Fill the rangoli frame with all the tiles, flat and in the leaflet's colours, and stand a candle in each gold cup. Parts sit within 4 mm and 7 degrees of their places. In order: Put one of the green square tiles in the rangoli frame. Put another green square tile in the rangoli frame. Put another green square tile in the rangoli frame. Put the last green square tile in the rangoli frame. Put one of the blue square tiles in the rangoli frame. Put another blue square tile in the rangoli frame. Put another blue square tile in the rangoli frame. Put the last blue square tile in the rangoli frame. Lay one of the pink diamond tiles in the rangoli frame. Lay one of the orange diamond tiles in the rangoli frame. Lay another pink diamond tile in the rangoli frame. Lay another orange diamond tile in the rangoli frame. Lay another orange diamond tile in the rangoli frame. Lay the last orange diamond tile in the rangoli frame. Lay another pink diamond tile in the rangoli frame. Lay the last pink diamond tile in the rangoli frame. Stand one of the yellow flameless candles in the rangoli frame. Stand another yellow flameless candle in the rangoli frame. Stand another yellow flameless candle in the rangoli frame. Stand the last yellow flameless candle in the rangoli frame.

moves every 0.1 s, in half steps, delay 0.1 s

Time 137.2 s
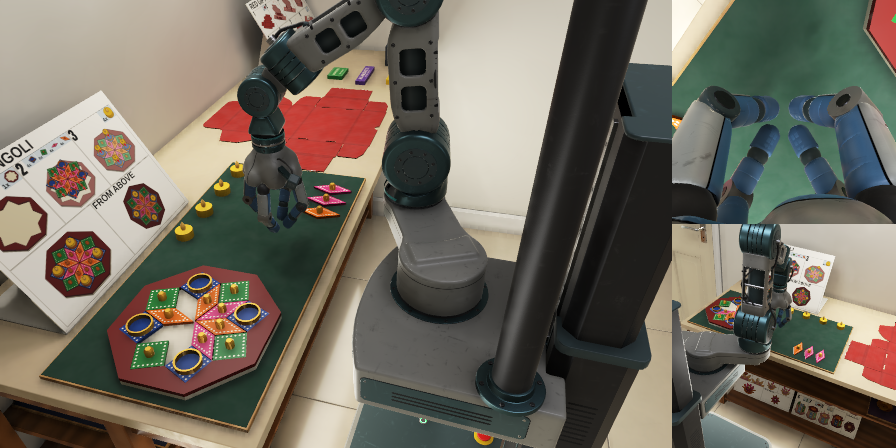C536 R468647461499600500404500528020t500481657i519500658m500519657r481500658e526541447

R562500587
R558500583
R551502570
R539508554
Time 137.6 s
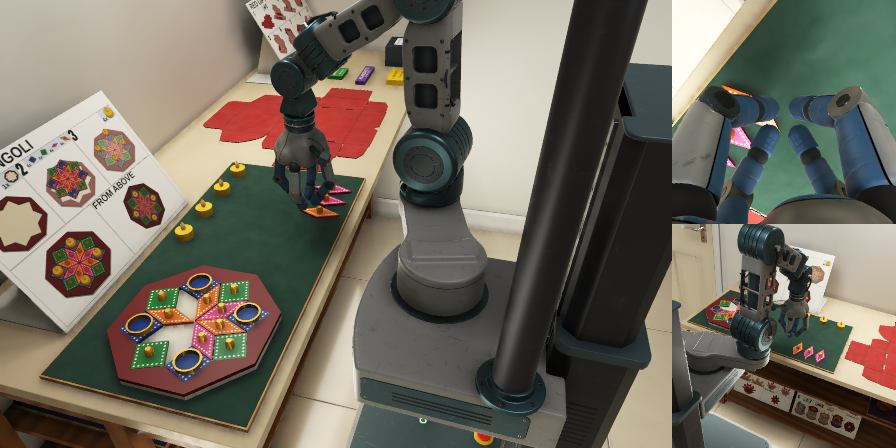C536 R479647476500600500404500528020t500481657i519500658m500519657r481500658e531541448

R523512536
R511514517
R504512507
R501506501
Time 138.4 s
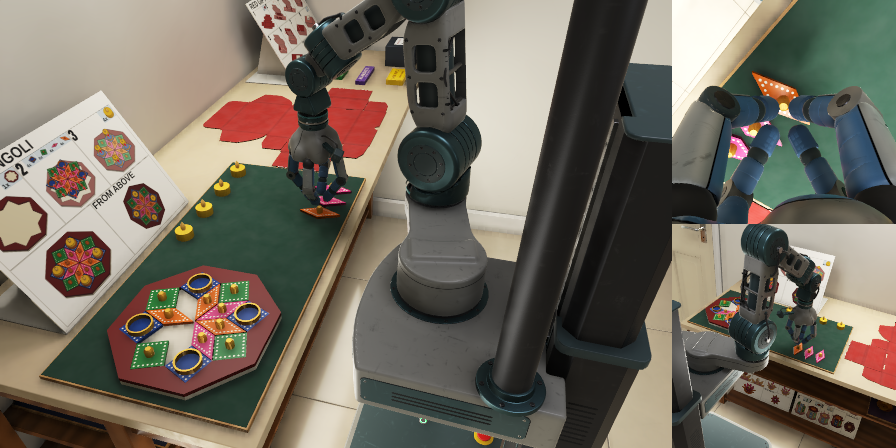C536 R484651483500600500404500528020t500481657i519500658m500519657r481500658e531541451

R500532500
R500532500
R501526499
R500518500
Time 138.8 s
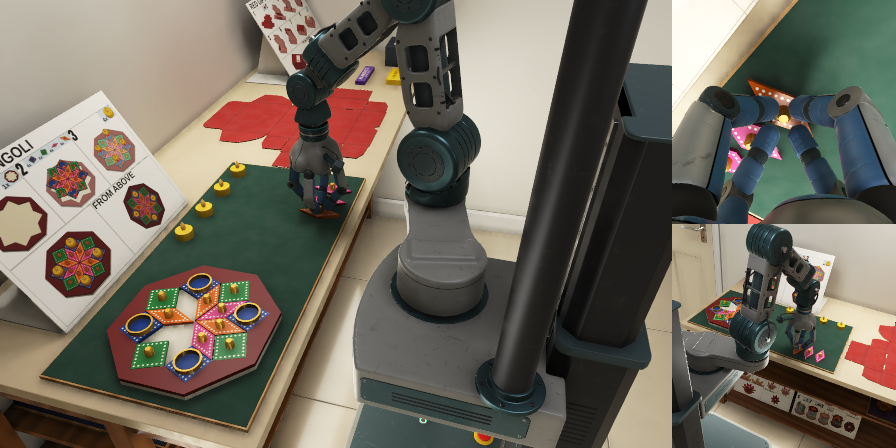C536 R484657483500600500404500528020t500481657i519500658m500519657r481500658e527542453

hold
hold
hold
Rt500504500i495500500m500496500r505500500
R500502500
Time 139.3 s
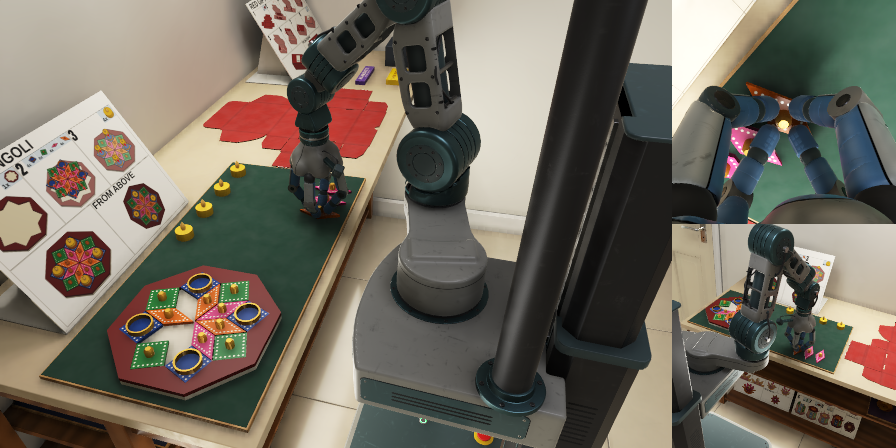C536 R484658483500600500404500528018t500482657i519500658m500519657r481500658e526542454

Rt500505500i499500500r501500500
Rt500501500i500500499m500496501
Ri496500498m500499500r505500498
Rt500503498i491500496m500495497r510500496
R499502499t500506497i487500495m500492495r513500494
R494492491499494499500
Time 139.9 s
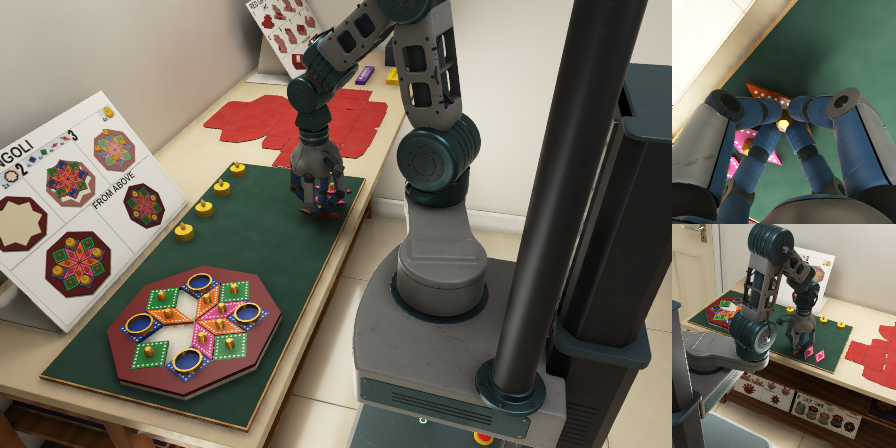C536 R484658483500600500404500528012t500484657i518500658m500515657r481500659e526542454

R489478480500486500500
R478464463500476500500i495500497m500495497r506500497
R468456447500466500500i496500498m500497499r504500498
R457462430500460500500i495500498m500496499r506500498
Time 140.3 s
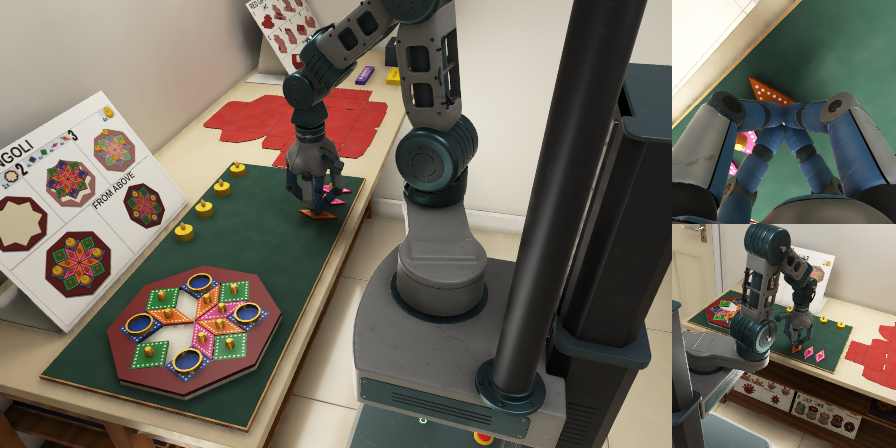C536 R481653477500600500401500516005t500488656i511500655m500511655r489500655e530541449

R452474421500462500500t500501502i499500502m500500503r501500502
R467488446499476499500
R488496479t500503501i497500501m500498501r503500501
Rt500506500i495500500m500495500r505500500
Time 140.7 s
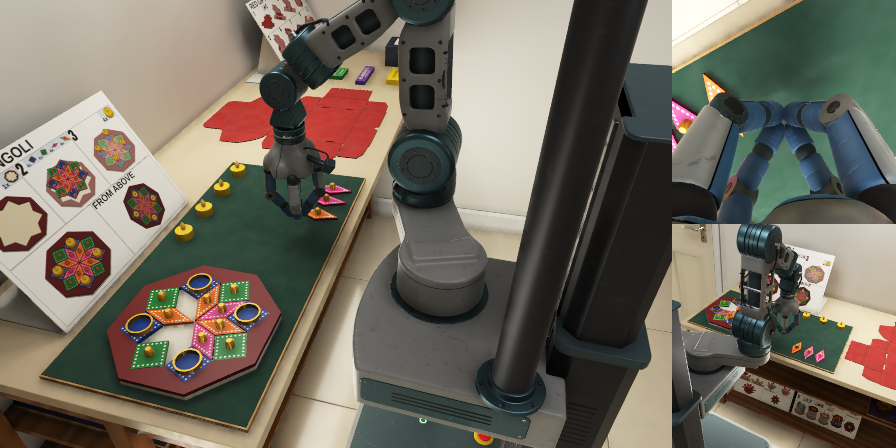C536 R473648465500600501400500494006t500488658i512500658m500513658r488500658e529541447

R500500500500500500500t500503499i498500499m500498499r501500499
R503498506500504500500t500492499i508500499m500507499r492500499
R508498514500508500500t500491499
R515498524500518500500t500493499
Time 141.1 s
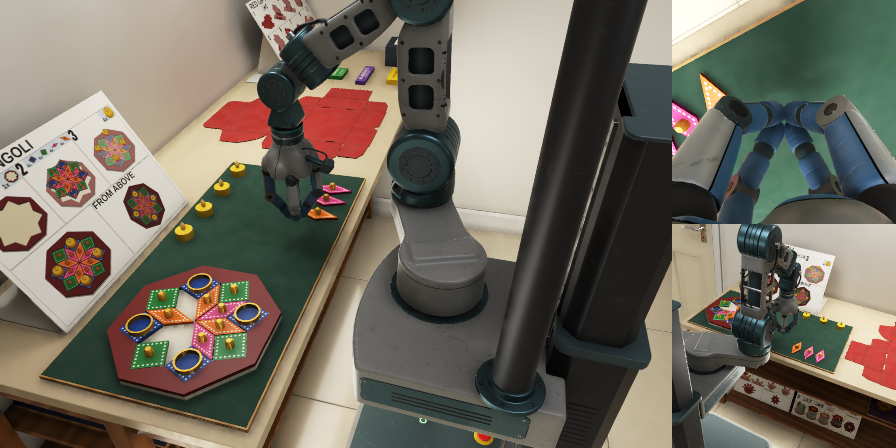C536 R474648465500600500400500496011t500485658i515500658m500515658r485500658e529541447

R519500531500526500500m500503500
R522502537500530500500
R523504539500532500500
R523506539500532500500
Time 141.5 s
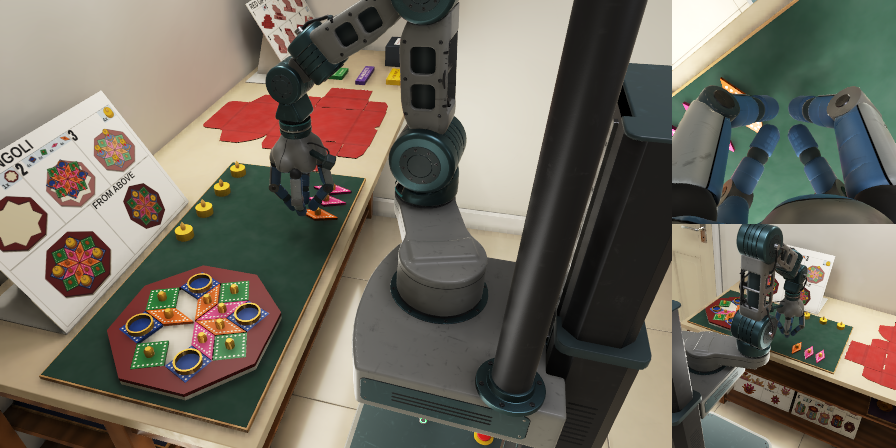C536 R478648472500600500401500514020t500480657i519500658m500519658r481500658e531541448

R523508539500532500500
R521508536501526501500
R516508529501516501500
R511504517500508500500
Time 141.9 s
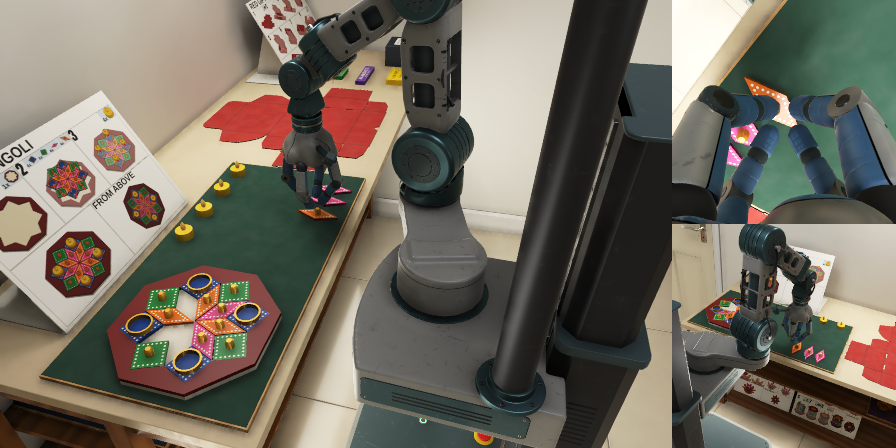C536 R482650480500600500406500534020t500480657i519500658m500519658r481500658e531541449

R504502507
hold
hold
R500512500
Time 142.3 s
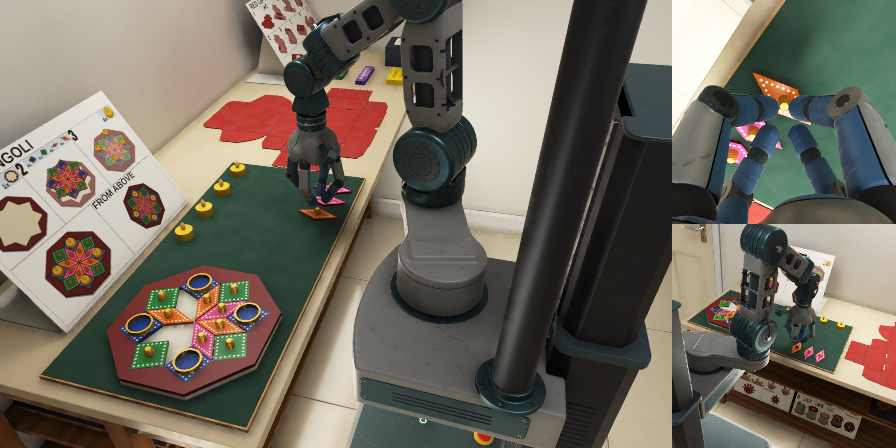C536 R483650481500600500407500536020t500480657i519500658m500519658r481500658e531541450

R499524499
R499532499
R499532501
R500526500
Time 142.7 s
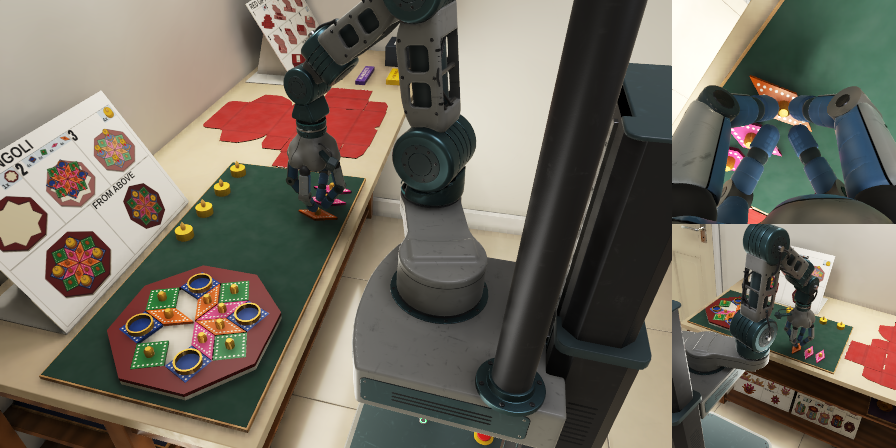C536 R483654481500600500407500536020t500480657i519500658m500519658r481500658e528541452

R500518500
R500508500
hold
hold
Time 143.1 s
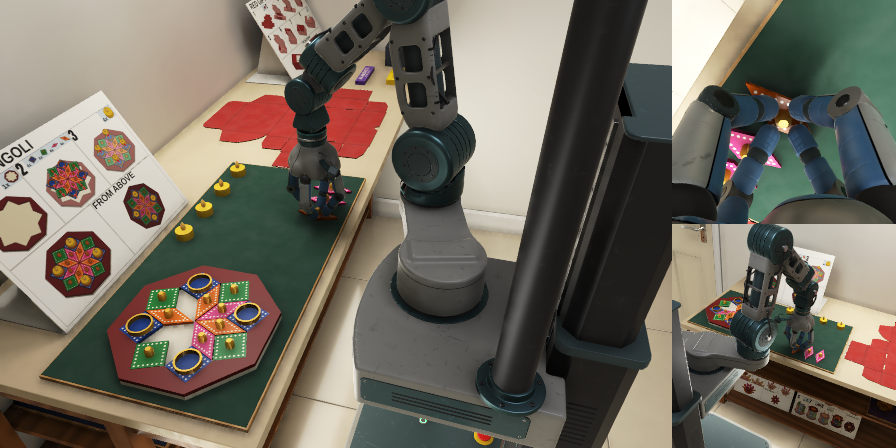C536 R483658481500600500407500536020t500480657i519500658m500519657r481500658e525542453

Rt500505500i495500500m500495500r505500500
hold
Rt500505500i499500500m500495500r501500500
Rt500499500m500495500
Rt500502499i494500497m500497498r507500497
Rt500506497i489500495m500493496r512500495
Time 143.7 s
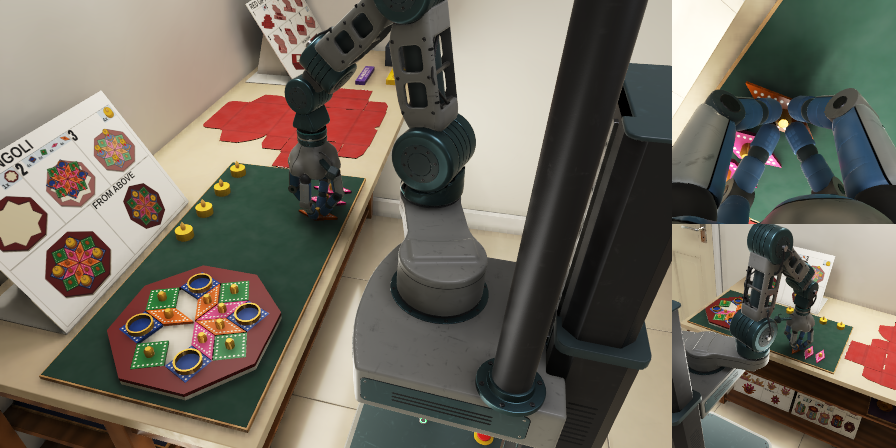C536 R483658481500600500407500536012t500483658i518500658m500514658r481500659e525542453

Rt500507497i488500495m500492495r513500495
Ri491500496
R497496494500498500500r512500494
R493486487500492500500
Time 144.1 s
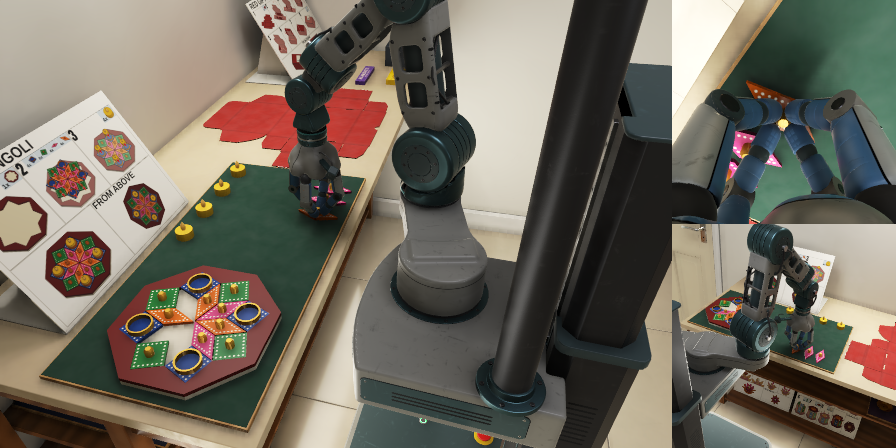C536 R483658482500600500407500536011t500484657i515500657m500514657r482500659e526542453

R485470473500480500500i493500497m500494497r511500495
R475456457500470500500t500504498i495500498m500495498r510500496
R464456443500462500500i494500498r510500495
R456468429500460500500t500505498m500494497
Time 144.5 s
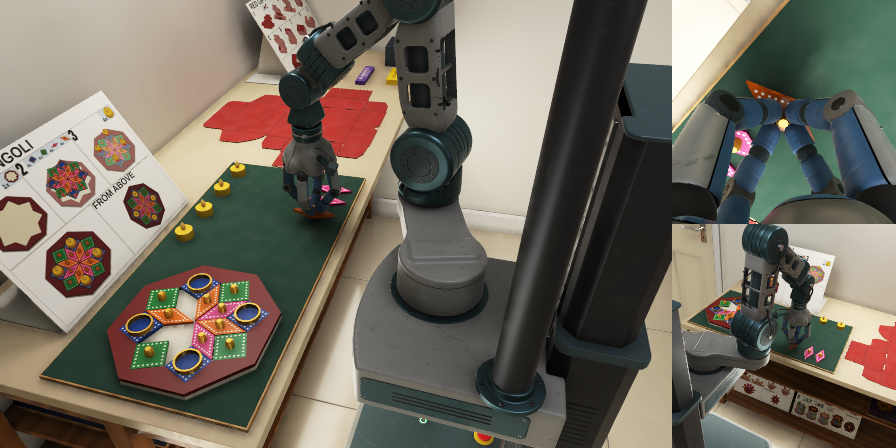C536 R480653476500600500403500524011t500484657i515500657m500514657r484500658e529541449

R450482420499460499500t500503499i494500497m500494497r506500497
R449492416499460499500t500501502i498500502m500498502r502500502
R459498431500468500500t500502502m500498502
R479502464500484500500t500503501i497500501m500497501r503500501
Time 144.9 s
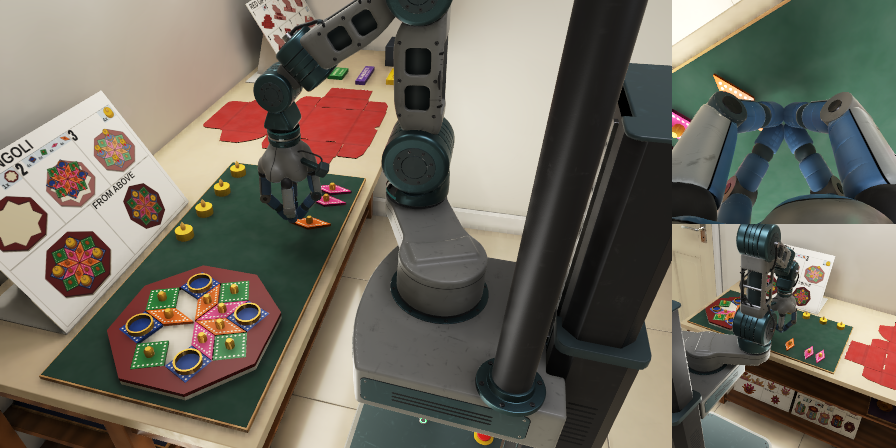C536 R470648460500600500400500495005t500488657i512500657m500511657r488500657e527541446

Rt500506499i494500499m500494499r506500499
R501500501t500503499i495500498m500495498r505500498
R500500500500500500500t500505497i492500496m500492496r508500496
R504498507500504500500t500503497i495500496m500494496r505500496
